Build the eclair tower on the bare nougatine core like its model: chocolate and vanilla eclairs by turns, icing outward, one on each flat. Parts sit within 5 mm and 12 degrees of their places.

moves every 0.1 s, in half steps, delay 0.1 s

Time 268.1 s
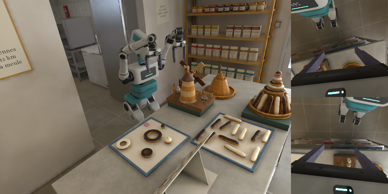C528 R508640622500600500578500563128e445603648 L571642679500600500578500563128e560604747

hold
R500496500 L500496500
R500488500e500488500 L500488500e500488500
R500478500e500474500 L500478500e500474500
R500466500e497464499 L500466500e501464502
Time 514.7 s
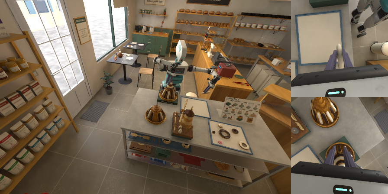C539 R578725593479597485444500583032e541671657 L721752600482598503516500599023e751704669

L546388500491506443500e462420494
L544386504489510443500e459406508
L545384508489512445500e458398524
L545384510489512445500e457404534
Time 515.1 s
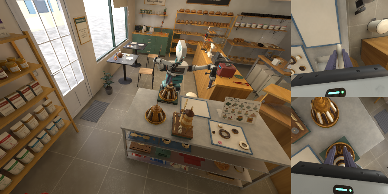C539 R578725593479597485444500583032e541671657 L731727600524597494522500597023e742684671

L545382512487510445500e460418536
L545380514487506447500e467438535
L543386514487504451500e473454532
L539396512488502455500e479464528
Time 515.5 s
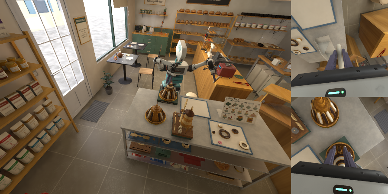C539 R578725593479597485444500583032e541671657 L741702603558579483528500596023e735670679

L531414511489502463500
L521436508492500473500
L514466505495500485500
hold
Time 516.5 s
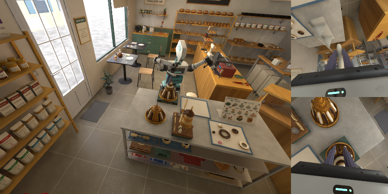C539 R578725593479597485444500583032e541671657 L746687605573564478529500596023e733666682

B500500490
B500500485
B500500479
L498498498 B500500474
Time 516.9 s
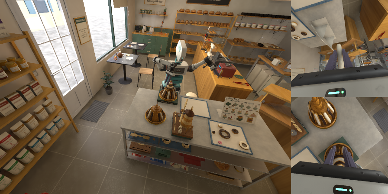C539 R573725596478597486447500585032e538671661 L741688600572564475533500594023e731666678

R498500500 B500500469
B500500464
R498500502 L498500500 B500500459
B500500454
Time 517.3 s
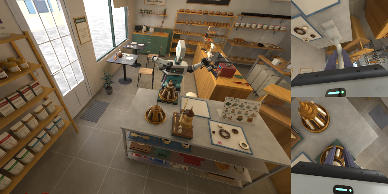C539 R559725603477597488457500590032e532671671 L727687589569564467543500590023e725665667

B500500450
B500500446
B500500442
B500500438
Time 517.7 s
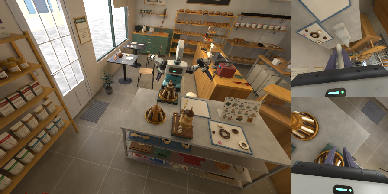C539 R540725616475597492472500596032e524671688 L703688575563564456557500582023e714665652

L498500500 B500500434
B500500431
R498500502 B500500428
L500498500 B500500425
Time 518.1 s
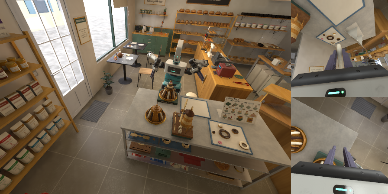C539 R520725637474597498493501600032e519671711 L670688563552564444573500569023e698665636

B500500423
B500500421
B500500419
B500500417
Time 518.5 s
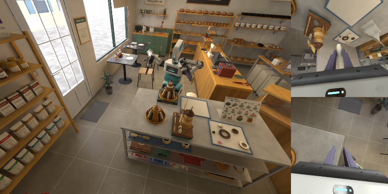C539 R502725666474597504517501599032e519671738 L631687558538564433587500549023e675665623

B500500416
B500500415
B500500414
B500500414
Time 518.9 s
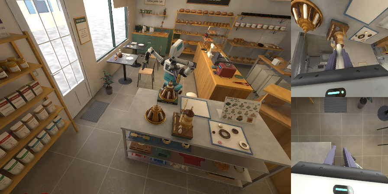C539 R492725701476597510541501591032e527671766 L588687564519564426597500525023e647665615

B500500415
B500500415
B500500416
B500500417
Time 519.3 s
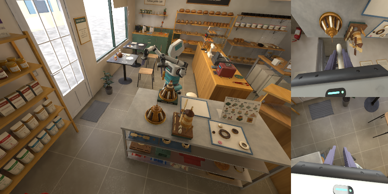C539 R491725738480597516564501577032e541671792 L548687580500564423600500500023e618665614

B500500418
B500500420
B500500422
B500500424
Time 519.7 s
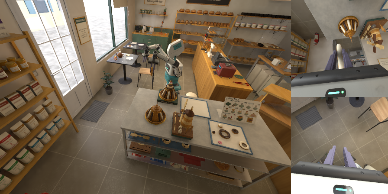C539 R498725772484597520580501559032e560671811 L516687604481564426597500475023e592665621

B500500427
B500500430
B500500434
B500500437
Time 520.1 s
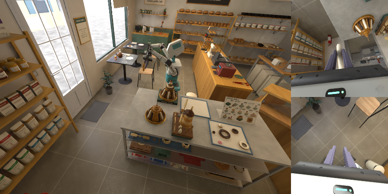C539 R512725799489597523591501541032e581671824 L493687632465564432589500455023e571665631

R500500498 B500500441
B500500445
B500500449
B500500453
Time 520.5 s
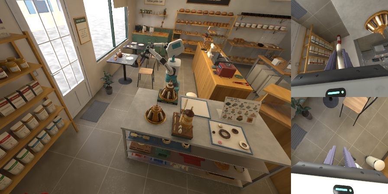C539 R526725818493597525597501525032e599671831 L479687657454564439580500440023e556665643

L500500498 B500500458
B500500462
R498500500 B500500467
B500500473
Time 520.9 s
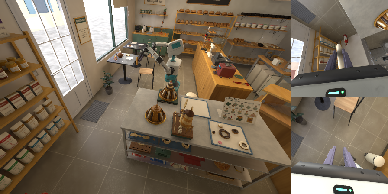C539 R538725829496597526599501513032e612671834 L472687675447564445573500431023e547665652

L502500498 B500500478
R500500498 B500500483
B500500488
R498500498 B500500494
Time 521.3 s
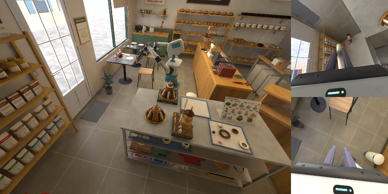C539 R544725834498597526600500508032e617671835 L470687683444564448569500427023e543665656

B501500498
B506500501
B514500503
B522500505
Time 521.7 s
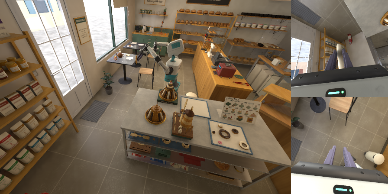C539 R541725835497597526600501508032e615671836 L468687684444564448569501427023e541666657

B529500507
B535500509
B542501510
L498500500 B548501511
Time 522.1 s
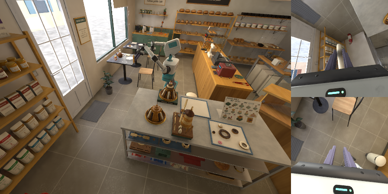C539 R525725839497597526599501510032e598671842 L456687686445564446571501429023e529666661

B553501512
B558500513
B562500514
B565501515
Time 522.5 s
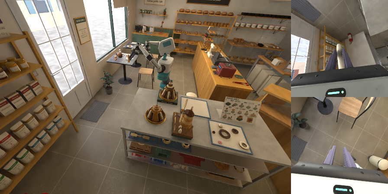C539 R498725845496597526599501514032e571671851 L434687690448564444573501432023e509666668

B568501516
B570501517
R500500500 B571501517
B571501516
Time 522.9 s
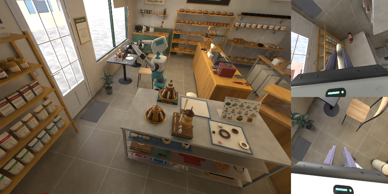C539 R464725851495597525598500519032e537671860 L408687693451564442577500436023e484666674

B571501516
B569501516
B567501516
B564501515
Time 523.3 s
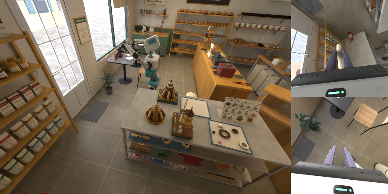C539 R430725856494597525597500524032e503671868 L382687694454564439580500440023e459666680

B561501514
B556501513
B551501512
B545501511
